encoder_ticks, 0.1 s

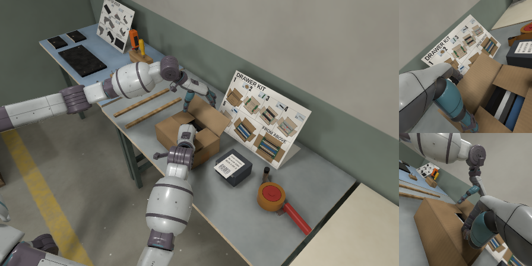R joints 75 45 -41 103 64 -41 -2, 843 -129 124, 37 33 -87, 66 56 50, 0, tips 17 52 147, 26 61 153, 5 60 153. L joints 103 12 -51 59 52 -70 6, 1001 -9 152, 2 0 -100, -87 49 -2, 115, tips 21 8 153, 29 -129 153, 5 -124 154. Torso joints 391. Base. Camera 361 -809 1009, 44 55 -71, 78 -63 0
2903,2555,1586,3216,2772,1578,2030,0,17,52,147,26,61,153,5,60,153,3222,2188,1462,2718,2636,1249,2114,115,21,8,153,29,-129,153,5,-124,154,391,0,0,2048

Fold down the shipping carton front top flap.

2902,2555,1585,3216,2771,1579,2030,0,24,71,139,29,41,143,6,53,149,3212,2211,1467,2788,2642,1208,2139,112,21,8,153,30,-123,155,5,-124,154,390,0,0,2048
